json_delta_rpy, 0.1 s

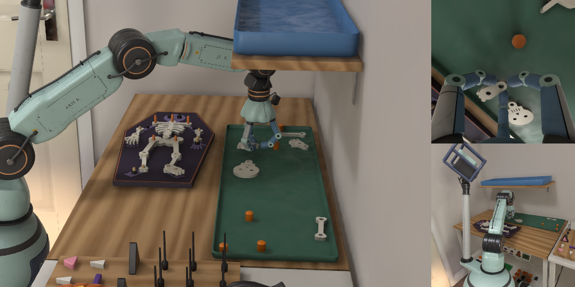R 587 268 24, 0 5 -100, 45 -89 -5, 22, tips 0 -20 133, 15 9 132, -17 11 132. Base. Camera 559 -1441 745, -5 92 -38, 100 5 1

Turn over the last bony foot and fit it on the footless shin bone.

{"arm": {"position": {"x": -2.1, "y": 14.3, "z": 1.4}, "rotation": {"roll": 2.1, "pitch": -0.3, "yaw": 5.6}, "grip": 0.13}}
